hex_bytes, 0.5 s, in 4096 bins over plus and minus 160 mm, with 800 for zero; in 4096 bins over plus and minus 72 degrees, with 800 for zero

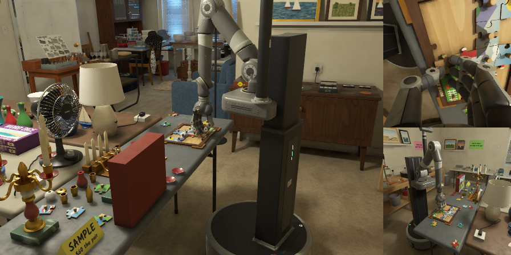R 54 673 1827, -4 100 3, -81 -5 59, 8, tips 0 -17 175, 30 12 177, 0 15 178, -30 12 177. Base. Camera 722, -1 34 94, 100 2 0

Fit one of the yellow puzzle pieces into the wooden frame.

7F880285B7EE7FA802FFF800800800800800800800800800800800800800800800
